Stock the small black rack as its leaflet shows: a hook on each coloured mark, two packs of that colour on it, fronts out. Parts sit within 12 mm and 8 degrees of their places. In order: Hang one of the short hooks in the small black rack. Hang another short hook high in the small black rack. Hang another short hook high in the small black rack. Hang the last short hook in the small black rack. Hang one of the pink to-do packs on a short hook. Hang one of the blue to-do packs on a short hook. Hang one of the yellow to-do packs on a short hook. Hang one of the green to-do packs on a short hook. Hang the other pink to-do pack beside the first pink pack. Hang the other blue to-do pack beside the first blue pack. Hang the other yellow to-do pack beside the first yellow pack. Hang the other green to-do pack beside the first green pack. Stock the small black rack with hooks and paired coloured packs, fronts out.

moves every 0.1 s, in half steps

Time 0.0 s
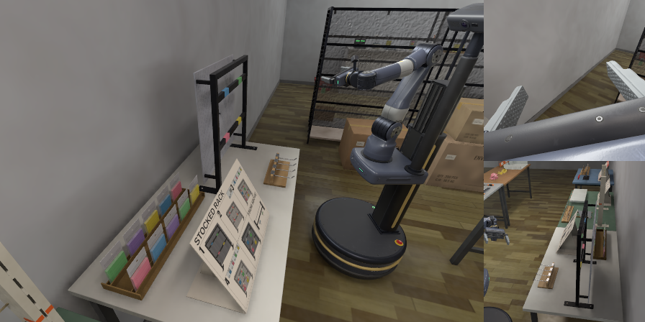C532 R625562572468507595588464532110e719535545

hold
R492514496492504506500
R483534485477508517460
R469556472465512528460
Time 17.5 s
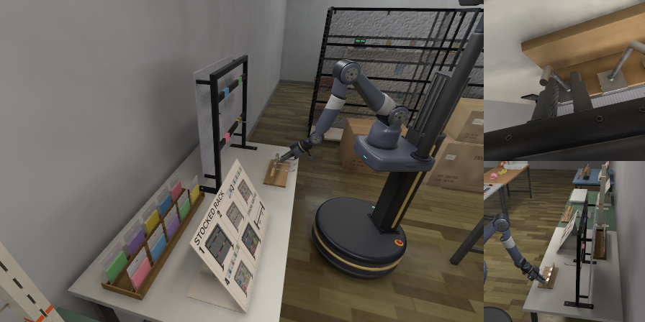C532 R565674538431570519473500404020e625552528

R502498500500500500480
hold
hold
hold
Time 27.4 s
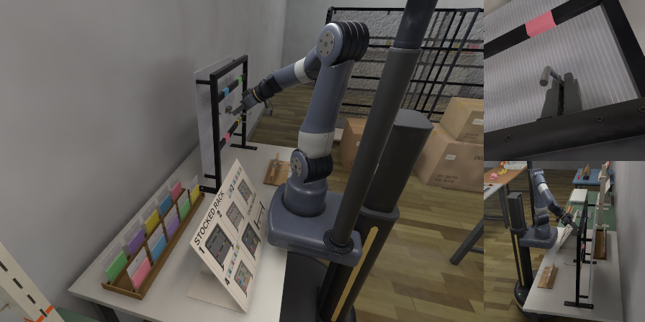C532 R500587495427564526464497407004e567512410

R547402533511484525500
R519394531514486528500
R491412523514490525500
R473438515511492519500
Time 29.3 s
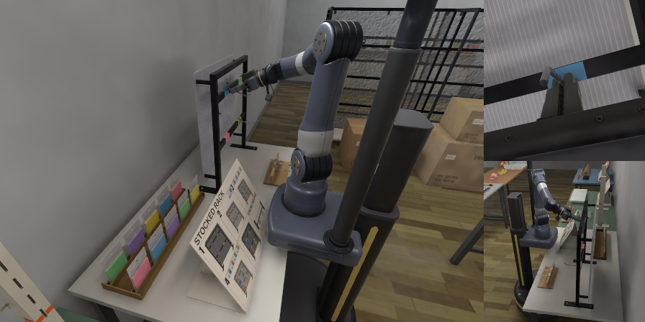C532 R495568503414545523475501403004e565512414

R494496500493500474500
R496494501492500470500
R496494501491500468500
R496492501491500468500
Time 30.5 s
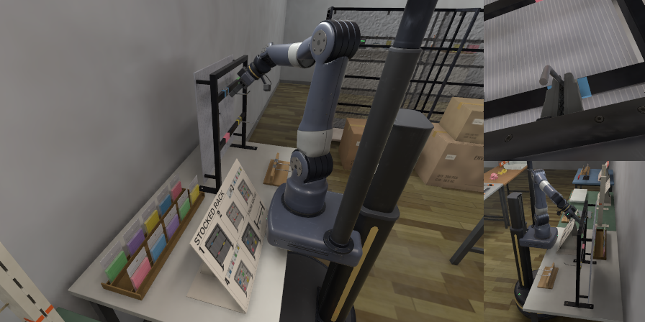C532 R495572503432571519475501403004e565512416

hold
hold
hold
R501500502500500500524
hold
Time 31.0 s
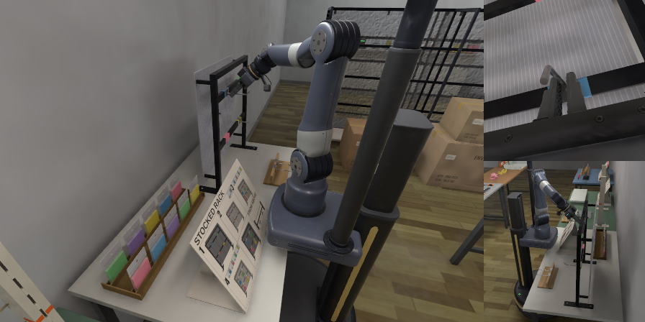C532 R495572503432571519475501403010e565512416

hold
hold
hold
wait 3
R522484495
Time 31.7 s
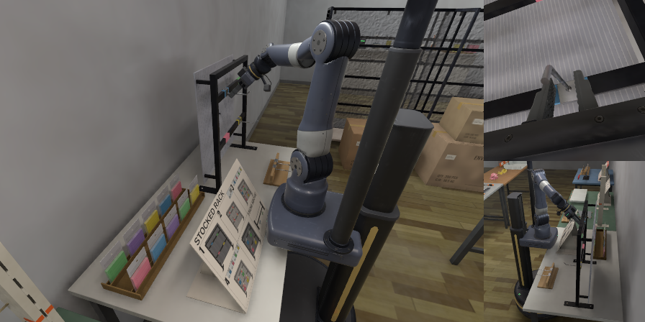C532 R495572503432571519475501403028e565512416

R545466491
R559446502506506498500
R564440522509512492506
R577472547516520478500
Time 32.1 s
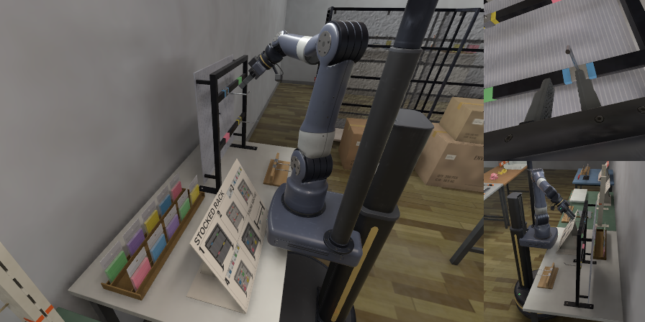C532 R509561506437573527469508405034e567512410

R590522565521528466500
R581572560520526462500
R565608545519522460500
R551628525518516463500
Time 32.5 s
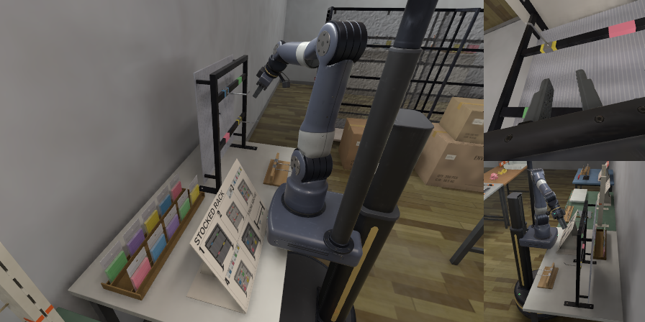C532 R525578517465581547458531415034e566512410

R543632508518512469500
R542630490518508474500
R541630480517504477500
R544628475517502483500
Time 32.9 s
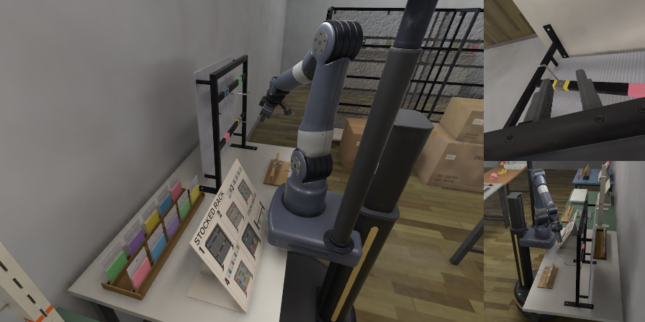C532 R534606516482579559461549422034e565512414

R549624474514502488500
R553622473509498492500
R550616475506494498500
R547604481503492500500
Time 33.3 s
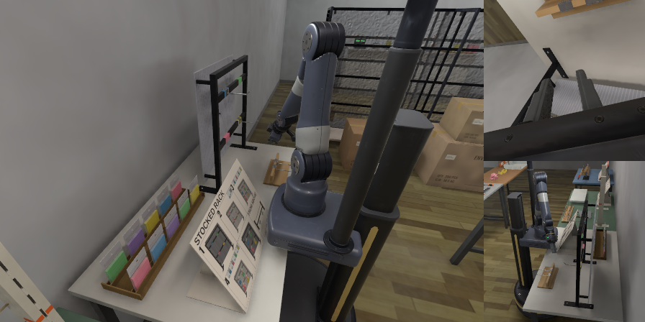C532 R545632510484575564465556425034e562513431

R539592485500490506500
R537586484497486508500
R538594480492480515500
R542600475489476520500
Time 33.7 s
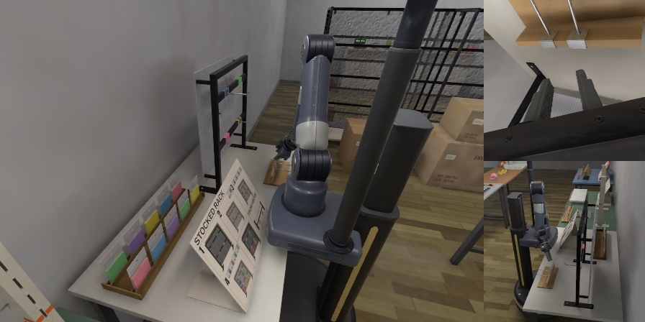C532 R553653507470576557470550419034e567523458

R542582472487476519500
R539556472488480513500
R523526483494488505500
R508508493
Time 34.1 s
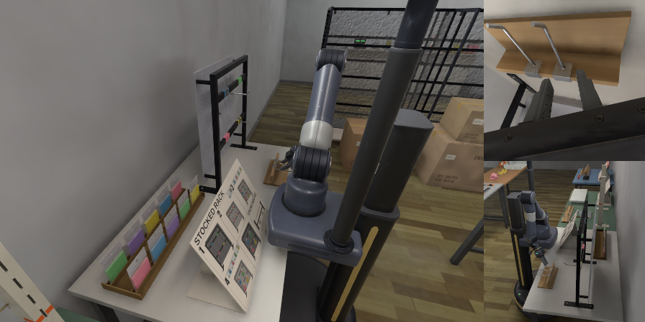C532 R560663502457576548477542412034e584534472

hold
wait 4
R499498498
hold
hold
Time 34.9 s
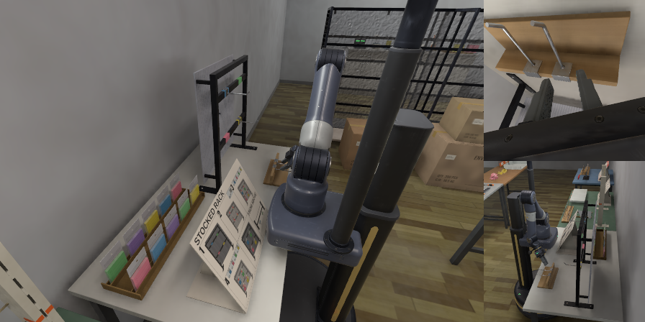C532 R560663502457577548477542412034e584534472

hold
R500516513500500500486
R501534523
R498540525499502498500
R496536520
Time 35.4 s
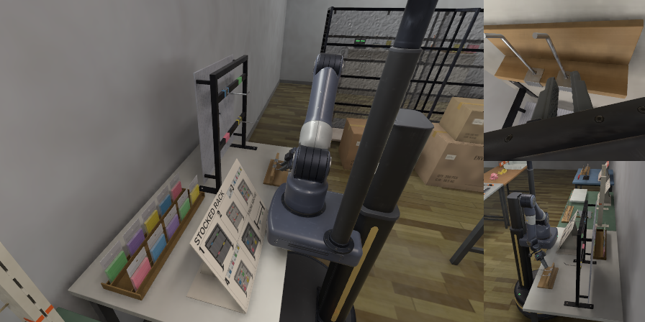C532 R560669506458577548477542412020e584539478

R494532518
R495528515
R495520510
R498510504
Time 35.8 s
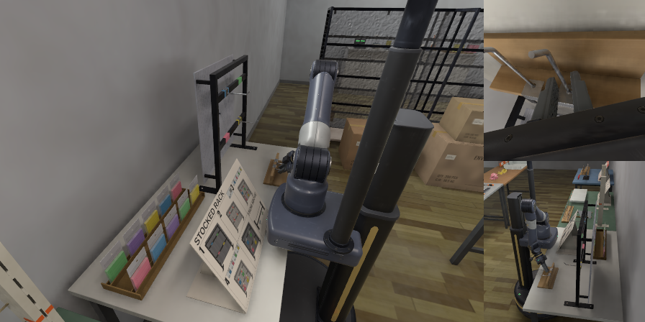C532 R559675510458577548476542412020e584546484

hold
R500500500
R500500500500500500480
hold
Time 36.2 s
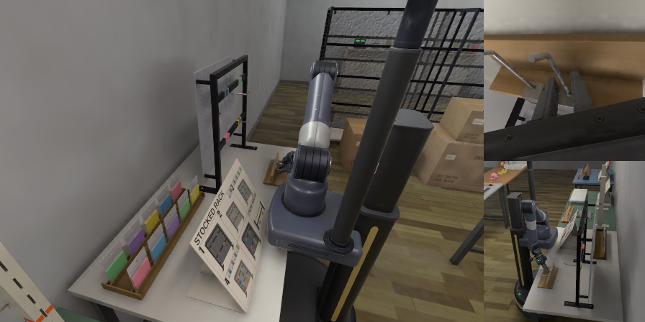C532 R559675510458577548476542412015e584546484

hold
hold
hold
hold
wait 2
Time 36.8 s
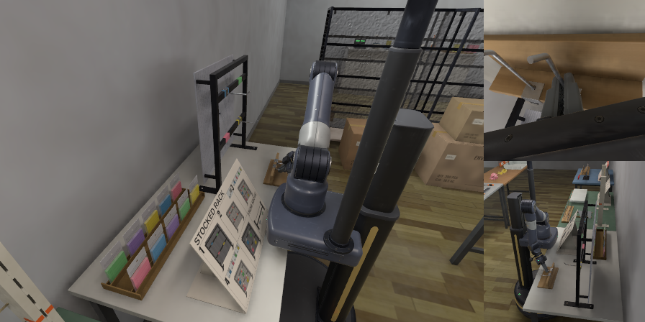C532 R559675510458577548476542412004e584546484

R499472498
R500444500
R498426504506508495500
R495418512512516490500
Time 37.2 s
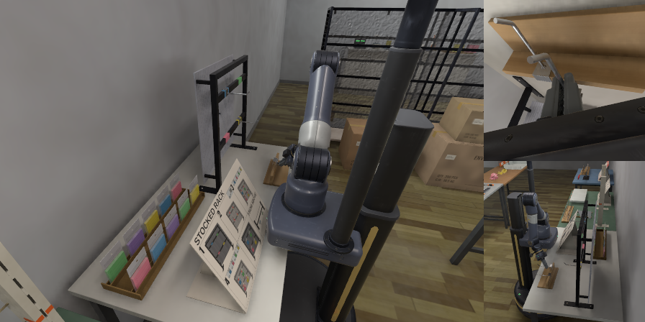C532 R559663511462577552474545415004e581536475

R479406531517522483500
R465394551518524482500
R447394561515522484500
R438398563512516490500
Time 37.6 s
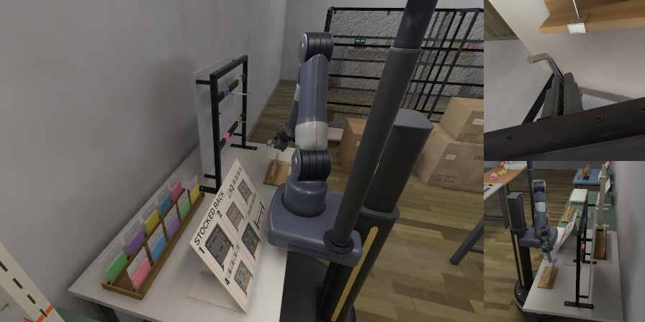C532 R550641521481573565467558425004e564521455

R439406555506510495500
R448412550502506499500
R454410548500504500500
R454400548497502503500
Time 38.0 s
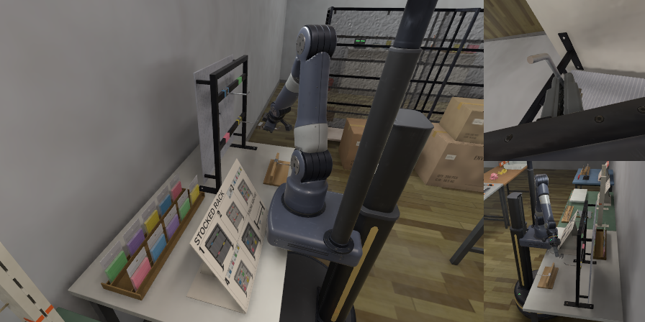C532 R539621532486572568465560428004e560516440

R457390545492498507500
R452374549490494513500
R455372546493490519500
R461378547495486525500
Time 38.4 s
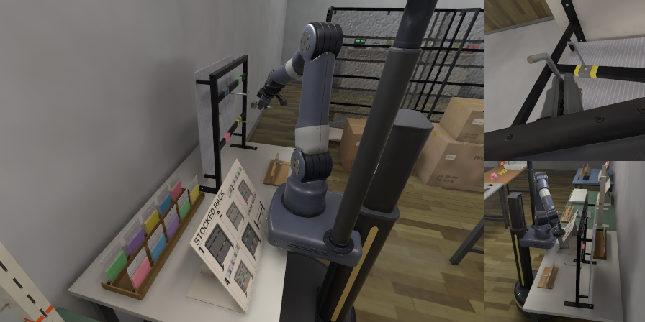C532 R529595542474574562463551423004e561514433

R458376552497482534500
R452382557501478541500
R449396554505476540500
R451418545506476534500
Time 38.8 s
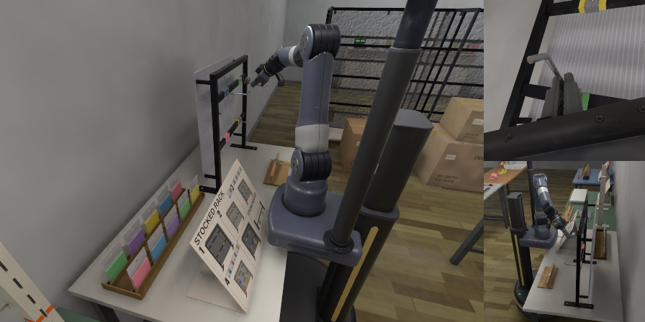C532 R518571553445563555464542417004e562515438

R462446530504482526500
R480476514502492514500
hold
hold
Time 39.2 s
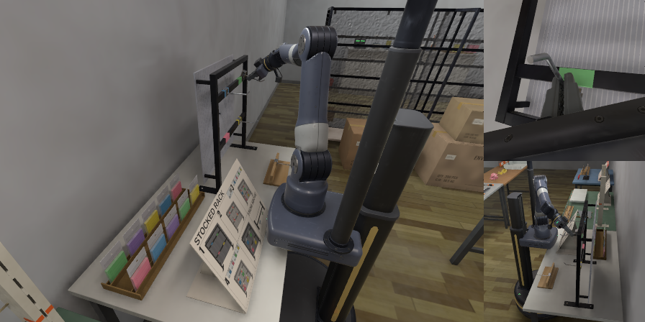C532 R515566556437557552465540415004e562516443

hold
hold
R502502499
hold
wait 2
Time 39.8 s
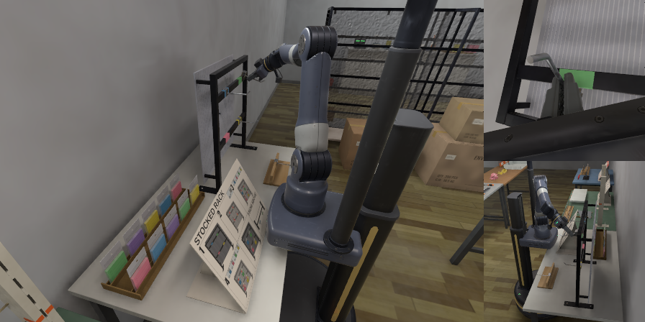C532 R515567556437557553465540415004e562516443

R488508505500502500500
R477516510502504499500
R471514509
R475506505500500497500
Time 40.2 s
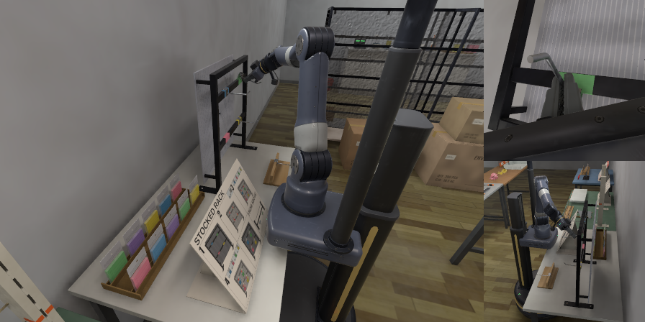C532 R510569557438557554464540416004e560517445

R486500502497500487500
R492498499492500475500
R493496501490500469500
R493498501490500467500
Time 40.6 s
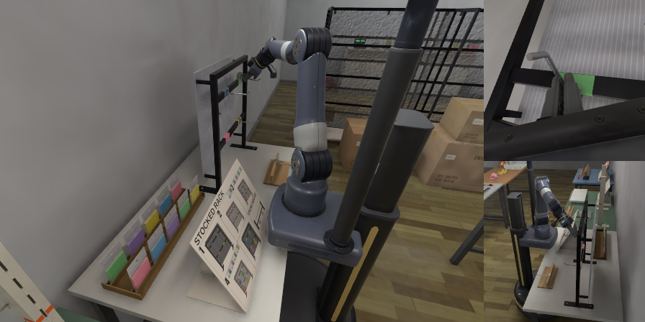C532 R510568557448568551470542414004e558518446

R493496501491500468500
R493496501492500472500
R493506501494500484500
R494520500499500496500
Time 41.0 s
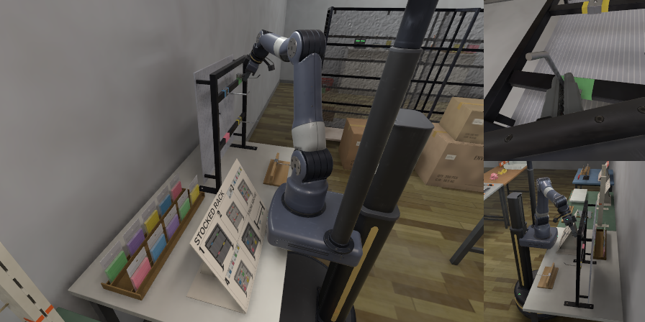C532 R510568557463580547479542412004e555519449

R496530501
R496528498501500502500
R496518498501500504500
R497508500501500504500
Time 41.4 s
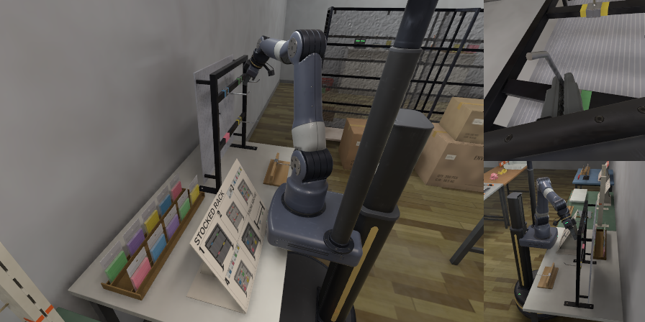C532 R510573557462579548478542412004e555519449

R496504501500500503500
hold
hold
R496504501500500500524
hold
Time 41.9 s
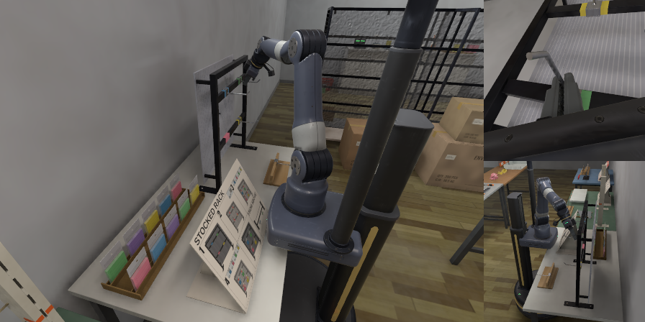C532 R510573557461579548478542412008e556519449

hold
R502498499
hold
hold
